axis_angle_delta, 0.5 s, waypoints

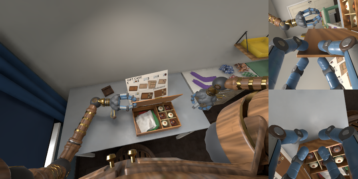R 377 -587 227, 0 0 -100, -42 91 0, 39, tips 0 -29 178, 29 0 179, 0 29 179, -29 0 179. L 465 -85 291, -16 -99 -5, -46 12 -88, 36, tips 0 28 179, 28 0 179, 0 -28 178, -27 0 179. Base. Camera 104 -17 1006, 55 -11 -83, -19 -98 0

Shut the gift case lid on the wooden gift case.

right position: 0.0 0.0 0.0; gripper: 3.9; thumb: 0.0 0.0 0.0; index: 0.1 -0.1 0.0; middle: 0.0 0.0 0.0; ring: -0.1 0.0 0.0
left position: -3.4 -0.1 -1.1; rotation: 0.14 -0.90 -0.41 10.9; gripper: 3.6; index: 0.0 0.0 0.0; middle: -0.1 0.0 0.1; ring: 0.0 0.0 0.0
base: 0.0 0.0 0.0
